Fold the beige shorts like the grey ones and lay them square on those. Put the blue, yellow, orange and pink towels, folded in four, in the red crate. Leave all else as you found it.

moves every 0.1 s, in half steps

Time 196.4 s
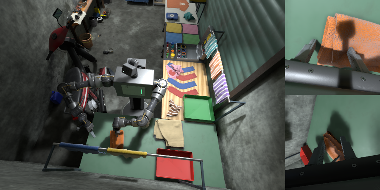C561 R396832317537569438445570546038e335766408 L444868334484598486512488401077e513782337

L500504500
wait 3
L502504497500500500494
L502504494498500499486
L503504490498500499500
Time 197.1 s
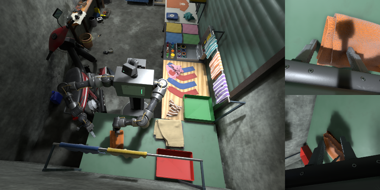C561 R396832317537569438445570546038e335766408 L445868333484598485512486402067e512782337

L502504487496500499480
L501502491
L502504494496500499490
L501504491496500499500
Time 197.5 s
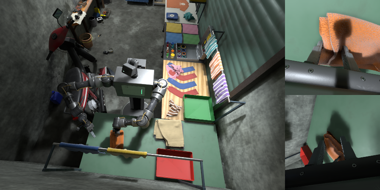C561 R397832317537569438445570546038e335766408 L445868331485597481512483402045e512781337

L500504493494500498493
L501504491491500499500
L501504491490502500490
L501504488487500498500
